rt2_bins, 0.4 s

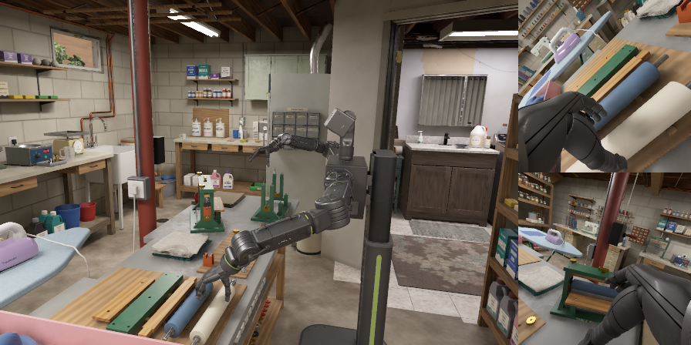R 502 -273 325, 13 52 -84, 95 18 26, 81, tips 13 -10 103, 18 89 104, 3 90 105, -11 90 102, -24 88 86. L 407 676 83, 0 0 -100, -100 1 0, 62, tips 13 -2 104, 17 -77 105, 3 -77 105, -10 -77 102, -23 -79 90. Base. Camera 58 1602 667, 23 -95 -20, -97 -24 2

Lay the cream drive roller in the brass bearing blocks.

0 128 128 128 128 128 128 0 128 128 128 128 128 128 128 128 128 128 128 128 128 128 128 129 126 101 128 128 128 57 128 128 128 128 128 128 128 128 128 128 128 128 128 128 128 128 128 128
